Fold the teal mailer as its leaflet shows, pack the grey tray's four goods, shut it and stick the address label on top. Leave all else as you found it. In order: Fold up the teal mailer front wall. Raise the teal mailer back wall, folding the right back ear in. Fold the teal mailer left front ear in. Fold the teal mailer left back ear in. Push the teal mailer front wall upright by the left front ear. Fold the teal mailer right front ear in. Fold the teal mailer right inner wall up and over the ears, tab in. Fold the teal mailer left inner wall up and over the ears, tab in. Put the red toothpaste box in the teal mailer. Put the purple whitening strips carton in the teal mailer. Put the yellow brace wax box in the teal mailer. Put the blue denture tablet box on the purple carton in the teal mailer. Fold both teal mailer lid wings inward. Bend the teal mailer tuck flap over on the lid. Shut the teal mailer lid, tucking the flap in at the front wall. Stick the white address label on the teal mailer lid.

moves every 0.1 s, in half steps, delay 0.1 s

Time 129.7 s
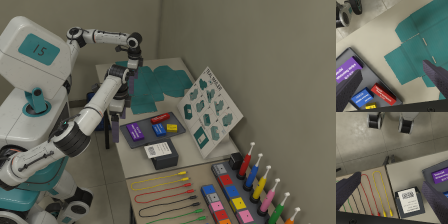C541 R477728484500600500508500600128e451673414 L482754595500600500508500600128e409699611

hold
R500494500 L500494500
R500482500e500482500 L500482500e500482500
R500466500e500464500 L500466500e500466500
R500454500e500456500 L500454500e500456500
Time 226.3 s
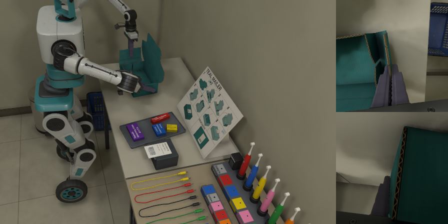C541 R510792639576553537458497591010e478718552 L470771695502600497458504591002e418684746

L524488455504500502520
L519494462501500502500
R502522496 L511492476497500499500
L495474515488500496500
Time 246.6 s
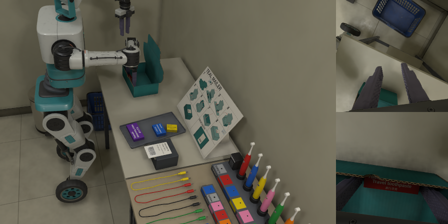C541 R472795663500600500462500593122e478706590 L456749726500600500561500579039e390692759

R500418500
R501406497
R503406479
R506418464498502501497e505448462
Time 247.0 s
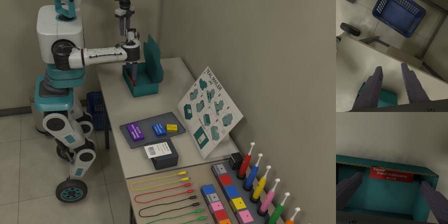C541 R472776662500600501462500593122e479696587 L456749726500600500561500579039e390692760

R507450458498514501500e505464462
R505482459498530501500
R508500445500536500500
R513502426500538500497
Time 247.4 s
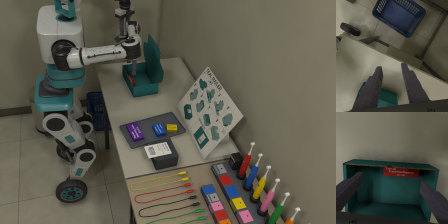C541 R474767653500600500477500597119e480691576 L456749726500600500561500579039e390692760

R514500416500538500500
R512500417498536501497e499492418
R512502417498536501500e494490422
R512500417498538501497
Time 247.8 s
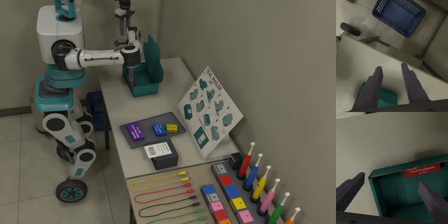C541 R476767635500600501505499600113e480690558 L456749726500600500561500579039e390692760

R512500417498538501500
R512500417498536501497
R513500419500536500500
R513500419500538500497
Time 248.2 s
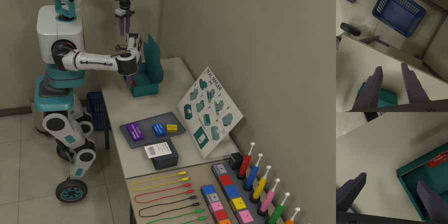C541 R479767617500600501533499594107e475690539 L456749726500600500561500579039e390692760

R512500417498538501500e466500427
R512500417498536501497e461500430
R512500417498536501500e458504432
R514500416497538499497
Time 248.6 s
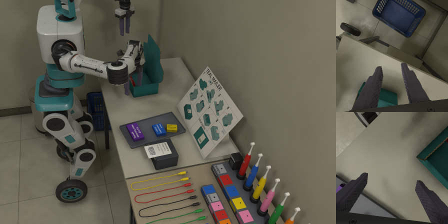C541 R482767598500600501559499581101e466691523 L456749726500600500561500579039e390692760

R512500417497538499500
R512502422500536500497
R511500434500536500500
R509500447498536501497
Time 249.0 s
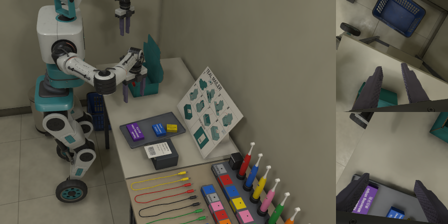C541 R484767581500600501579499561095e455694510 L456748726500600500561500579039e390692760

R509504447498530501500
R510510440499522498497
R512524424499512498500
R513538412500504500497
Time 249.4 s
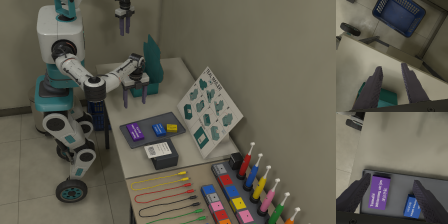C541 R486769568501600500590499544089e446698502 L456749726500600500561500579039e390692760

R514550409
R511554420498500501497
R507536451
R502512485499500498497
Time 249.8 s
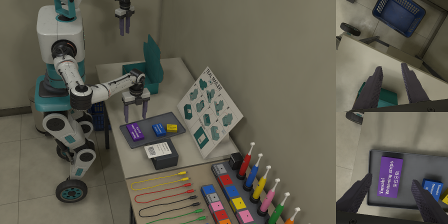C541 R488779550499600500590500543083e436702497 L456748726500600500561500579039e390692760

hold
R500498500500500500497
hold
R500500500500500500497
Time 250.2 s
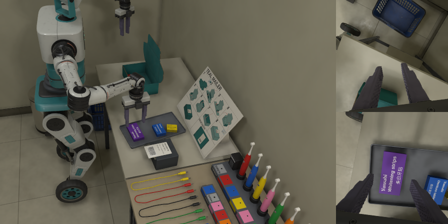C541 R489780549500600501590500543077e436702497 L456749726500600500561500579039e390692760

hold
R500512500
R500538500
R500558500
